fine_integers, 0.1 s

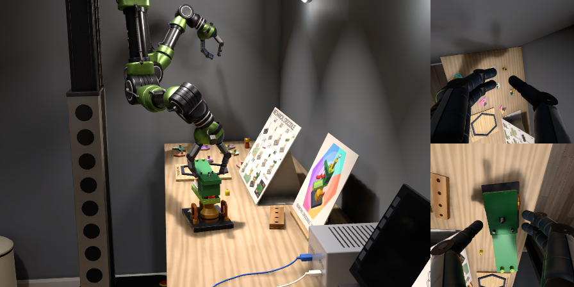R 301 -572 174, -2 2 -100, -99 -16 1, 65, tips 0 -42 145, 12 41 147, -12 41 146. L 422 460 444, 33 23 -91, 93 -26 27, 20, tips 0 19 146, 12 -18 146, -12 -17 147. Base. Camera 163 -2255 650, 9 97 -23, 100 -10 -1
30066,-57170,17382,-23905,20310,406,6540,0,-4178,14523,1152,4088,14650,-1151,4055,14637,42226,45951,44440,23836,18991,6478,1963,0,1934,14591,1152,-1764,14646,-1152,-1713,14651,0,0,0

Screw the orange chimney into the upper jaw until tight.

30032,-57242,20623,-23901,20307,412,6564,0,-4207,14524,1152,4167,14649,-1151,4108,14636,42204,45965,44440,23830,18989,6479,1953,0,1912,14584,1152,-1826,14621,-1152,-1705,14655,-2,6,0
